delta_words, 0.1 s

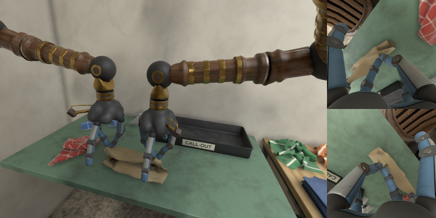R -5 364 487, 0 100 0, -97 0 26, 0, tips 0 -10 180, 116 0 177, 0 9 180, -124 0 174. L -192 365 543, 0 100 0, -97 0 25, 0, tips 0 8 180, 116 0 177, 0 -11 180, -116 0 177. Base. Camera 485, 2 36 93, 100 -6 0

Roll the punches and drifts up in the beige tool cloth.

R left 3 down 8 near 13 tipaway 0t500515491i500500499m500479487r494500496 L left 3 down 8 near 12 tipaway 0t500485491i500500500m500522487r500500500 B500500500
